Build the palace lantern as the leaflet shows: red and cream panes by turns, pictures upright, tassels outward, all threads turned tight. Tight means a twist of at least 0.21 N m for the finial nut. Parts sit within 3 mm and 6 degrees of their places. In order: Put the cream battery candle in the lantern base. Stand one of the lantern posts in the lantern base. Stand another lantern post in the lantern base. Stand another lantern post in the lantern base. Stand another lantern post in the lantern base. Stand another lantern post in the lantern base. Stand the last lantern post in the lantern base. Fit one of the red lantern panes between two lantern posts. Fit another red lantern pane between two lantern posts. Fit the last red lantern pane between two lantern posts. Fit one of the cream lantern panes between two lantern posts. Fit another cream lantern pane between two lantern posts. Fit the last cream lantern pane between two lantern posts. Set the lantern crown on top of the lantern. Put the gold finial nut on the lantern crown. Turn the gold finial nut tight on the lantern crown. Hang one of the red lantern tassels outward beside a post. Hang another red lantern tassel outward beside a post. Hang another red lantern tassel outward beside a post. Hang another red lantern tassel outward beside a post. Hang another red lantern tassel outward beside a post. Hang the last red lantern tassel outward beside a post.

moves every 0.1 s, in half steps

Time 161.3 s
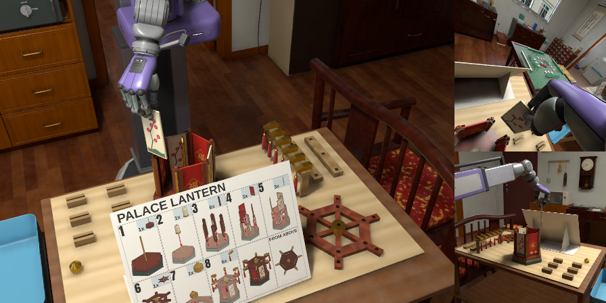C541 R455673484511599497460501409000t517541621i521557621m505553620r492531578l482532570e456628538

R519508511500510498500
R508518505
R500516502
hold
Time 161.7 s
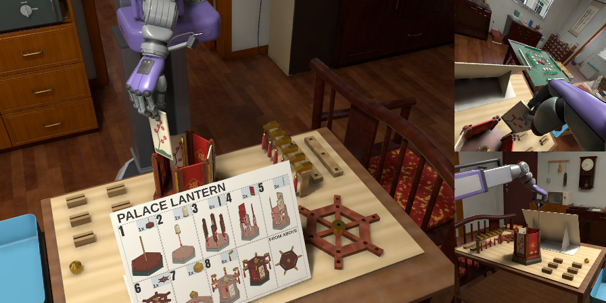C541 R459675486512599496454502411000t517541621i521557621m505553620r492531578l482532570e459630539

hold
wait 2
R498498500
R496500498500498498500
R496504498502494496500
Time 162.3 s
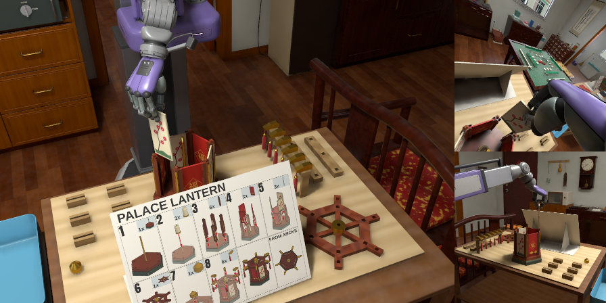C541 R459675486512599496455502411000t517541621i521557621m505553620r492531578l482532570e458631539

R496508498
R498510500500498498500
R498510502
R498508502
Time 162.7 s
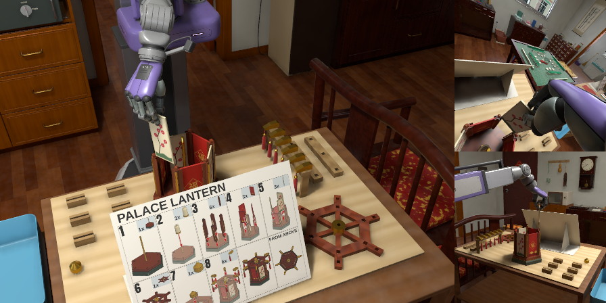C541 R459678486514599497457503410000t517541621i521557621m505553620r492531578l482532570e457632538

R498506502
R498506502
R498506504
R496506504
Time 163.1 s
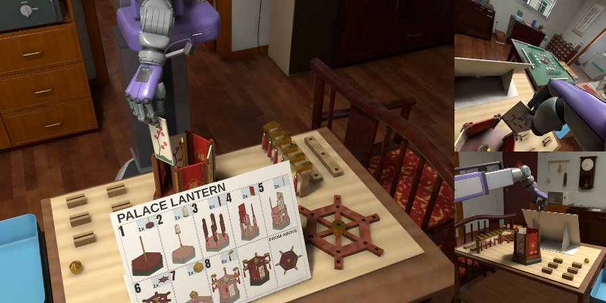C541 R458679486514599497457503410000t517541621i521557621m505553620r492531578l482532570e457634538

R496506504
R498506502
R502506500502500502500
R504506496504500504500
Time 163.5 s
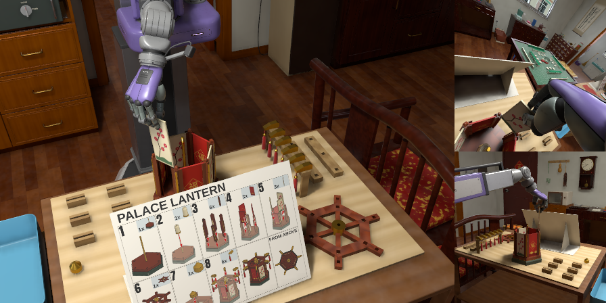C541 R459681486513599498457504410000t517541621i521557621m505553620r492531578l482532570e457635538

R506506494506500506500
R506506494
R508506495504500504500
R508506497504500506500
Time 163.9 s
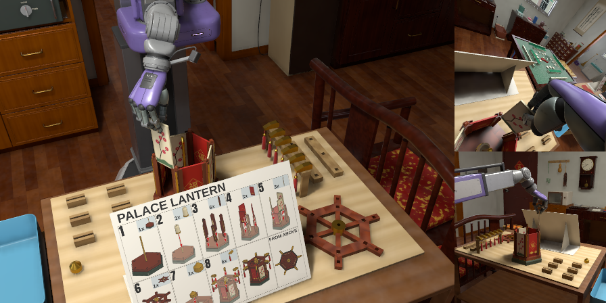C541 R460683484509600501456505410000t517541621i521557621m505553620r492531578l482532570e460636535

R506506494506500506500
R504504496504500504500
R502502498
hold
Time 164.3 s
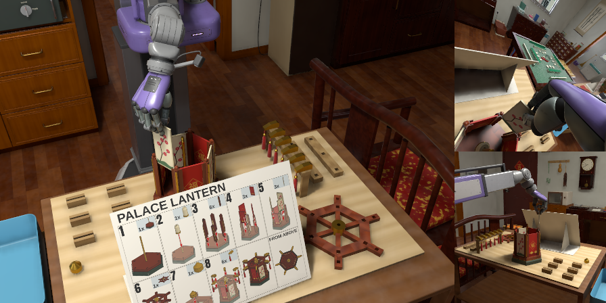C541 R461684484506600503456506410000t517541621i521557621m505553620r492531578l482532570e462636533

hold
R498518502
R498540502
R498560502
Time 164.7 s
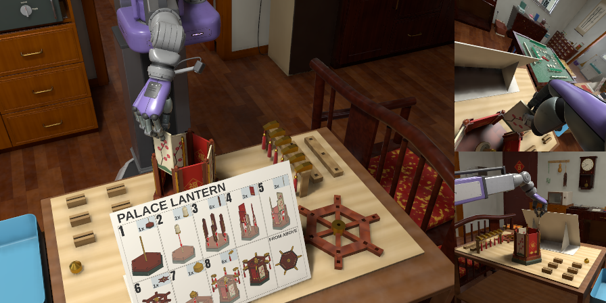C541 R461689484506600503456506410000t517541621i521557621m505553620r492531578l482532570e462640533

R498570502
R498574502
R500574502
R500570502
